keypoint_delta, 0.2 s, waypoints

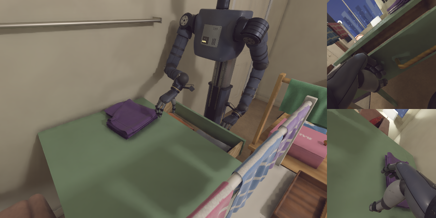R 35 548 843, -6 99 -11, -80 -11 -58, 88, tips 15 -5 124, 21 99 125, 4 98 125, -13 99 122, -27 98 106. L 417 733 919, -34 92 -21, 70 40 59, 7, tips 15 -36 125, 21 -58 126, 4 -56 124, -12 -59 122, -27 -61 109. Base. Camera 1441, 1 53 85, 100 -3 0

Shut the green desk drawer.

R499501499505500504497499498t500500500m500501500r500500500l500501500 L486503490497499497491493493t500500500i500500500m500495502r500500500l500500500 B500500500
